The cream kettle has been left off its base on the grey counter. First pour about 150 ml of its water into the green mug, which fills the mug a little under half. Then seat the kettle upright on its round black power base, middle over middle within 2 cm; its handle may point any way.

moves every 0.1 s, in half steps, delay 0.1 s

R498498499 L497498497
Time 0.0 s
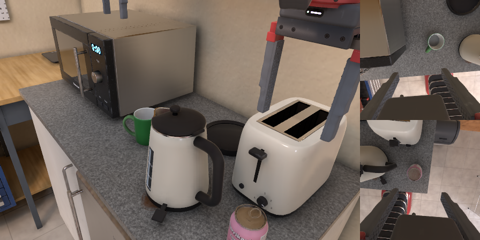C530 R537547329500600500565500424080e502482294 L457534441500600500565500424080e417471412

L502504499
L510516499499500498500
L527538499498500494500
L547560497500500492496
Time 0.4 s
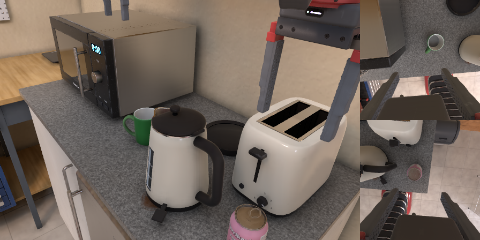C530 R537547329500600500565500424080e502482294 L457535441500600500565500424080e418471411

L570574491499500490500
L588574482501500489497
L599566468503500489500e579566464
L605558458505498486497e578564453
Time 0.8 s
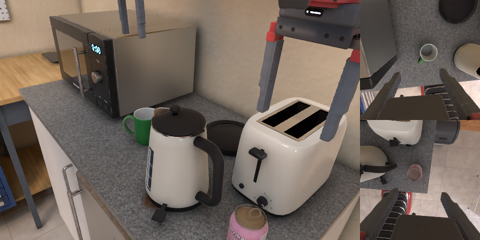C530 R537547329500600500565500424080e502482294 L468546440505600498565495424073e426477410

L606548450506498484500e570558447
L607540443507498481496e567544442
L608530439507498479500e558552438
L608520433509498479497
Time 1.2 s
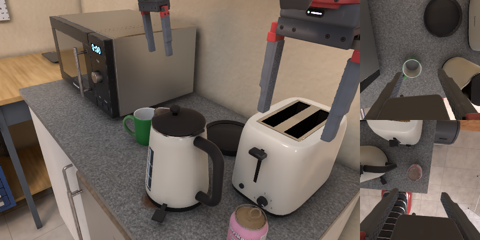C530 R537547329500600500565500424080e502482294 L489556432515599501565491424066e438487402

L601516424508498477500
L594512414509498479496
L584504406508498477500
L573500397509498479500
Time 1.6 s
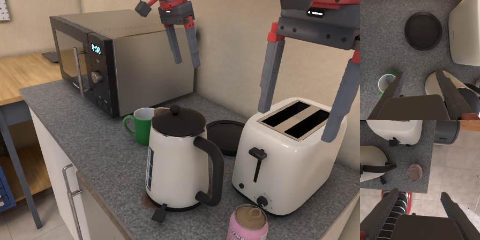C530 R537547329500600500565500424080e502482294 L505559421525597505564487425059e446499391

L561500390509498479500
L551494386509498479495
L542494381509498481500
L531494379510498483500
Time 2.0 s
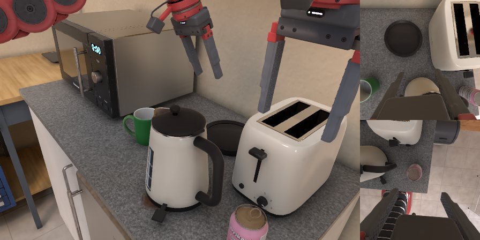C530 R537547329500600500565500424080e502482294 L518559399538592511563483424054e449512376

L523492380510498485500
L511492376511498487500
L503492377509498489500
L493496377510498491500
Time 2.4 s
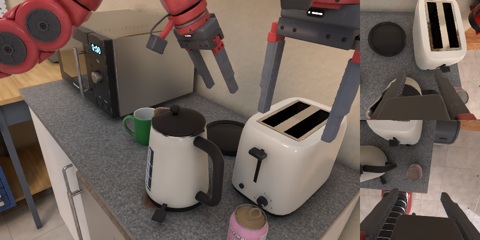C530 R537547329500600500565500424080e502482294 L522558378546587517562482424054e450522357

L481502379509498495500
L471510379510498497500
L463524388508500500500
L455542396507500504500
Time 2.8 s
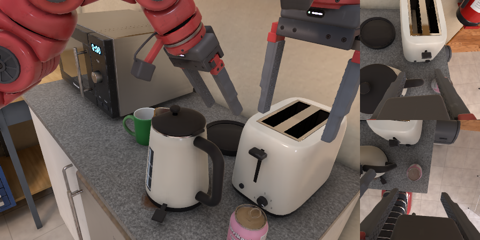C530 R537547329500600500565500424080e502482294 L520558357550584522562483424054e448529337

L453570420507500509500
L454590446505500511500
L460606476503498512500
L469602494503498510500
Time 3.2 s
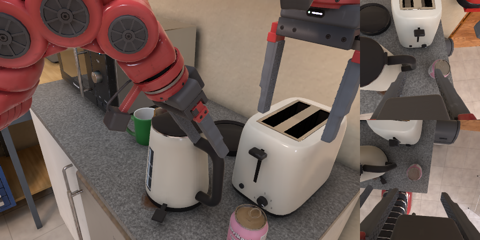C530 R537547329500600500565500424080e502482294 L512571344546585525563489423054e441539323

L479584506502500508500
L486560508
L490532507499500502500
hold
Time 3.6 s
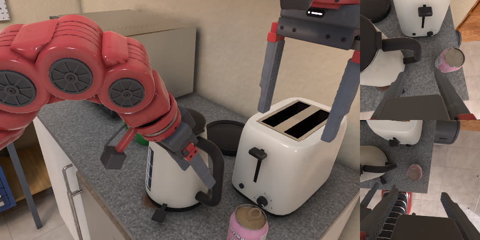C530 R537547329500600500565500424080e502482294 L509585345542587526564493423054e437548322

L496500501500500500500
hold
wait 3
L496496501
L494494502
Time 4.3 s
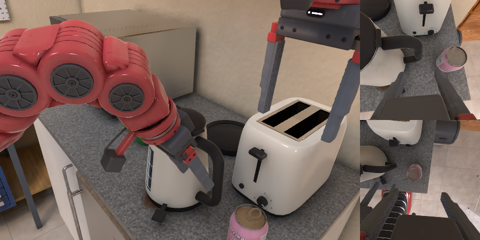C530 R537547329500600500565500424080e502482294 L509586345541587526564493423054e436549323

hold
hold
hold
L505508505
L516520512
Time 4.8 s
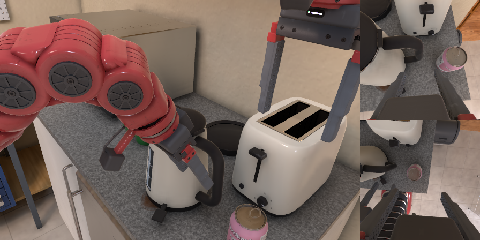C530 R537547329500600500565500424080e502482294 L508586345542587526564493423054e436549323

L529534523
L539544529
L542550532
L543548534
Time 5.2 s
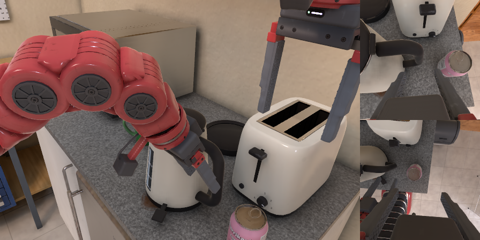C530 R537547329500600500565500424080e502482294 L513591348541587526564493423054e439549326

L536546532
L530540527499500498500
L523526523
L514518513
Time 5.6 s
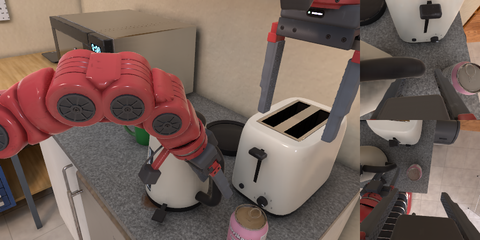C530 R538547329500600500565500424080e502482294 L520599353541587526564493423054e443549331

L506508507
hold
hold
L496498501500500500460
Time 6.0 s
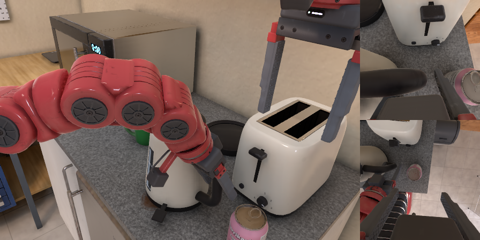C530 R537547329500600500565500424080e502482294 L523602355541587526564493424054e445549332

L496498501500500500460
L496498501500500500460
L496498501500500500466
L499496498
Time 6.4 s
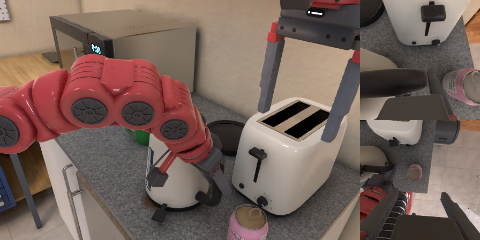C530 R537547329500600500565500424080e502482294 L523602355541587526564493424027e444549332

hold
hold
hold
hold
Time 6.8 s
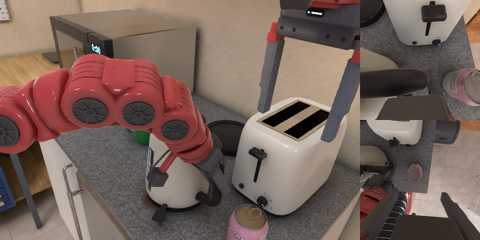C530 R537547329500600500565500424080e502482294 L522602355541587527564493424023e445549332

L498490499
L498484499
L498470499
L498458501
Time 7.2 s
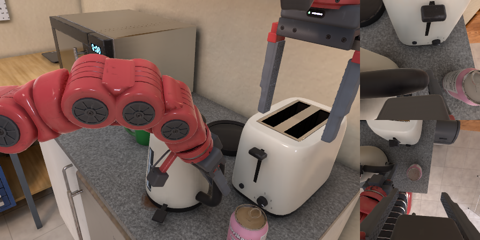C530 R538547329500600500565500424080e502482294 L522602355541587526564493424023e445549332

L497448503
L497444503
L494442500
L493454498
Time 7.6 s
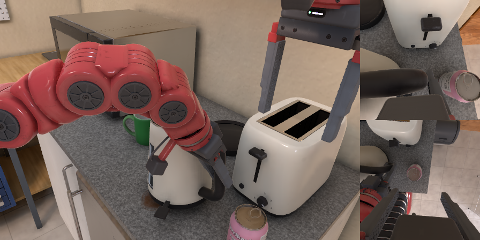C530 R538547329500600500565500424080e502482294 L523596355543587523564489424024e444547333

L494468500
hold
hold
hold
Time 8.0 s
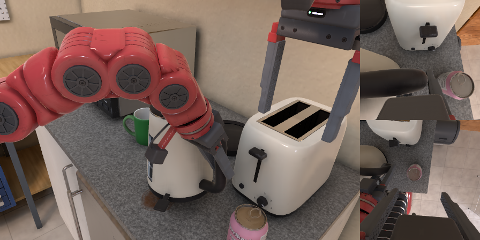C530 R538547329500600500565500424080e502482294 L523591355543587524564489424024e445544333

hold
hold
L485486500505502505500
L475480501503504503500
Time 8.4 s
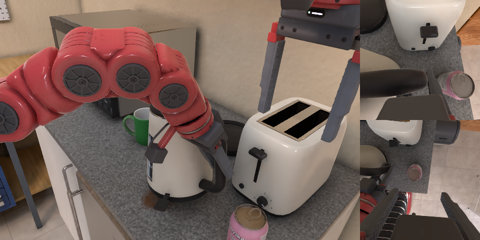C530 R538547329500600500565500424080e502482294 L523591355543587524564489424024e445544333

L466472503498506499500
L463464508490508493500
L463456515481506484500
L464454520476506482500
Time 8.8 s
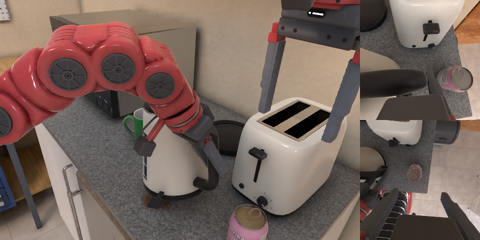C530 R538547329500600500565500424080e502482294 L519589355545587520562486423024e441547335

L470448527474504480500
L480442533474502480500
L485438537473502478500
L490434540473502478500
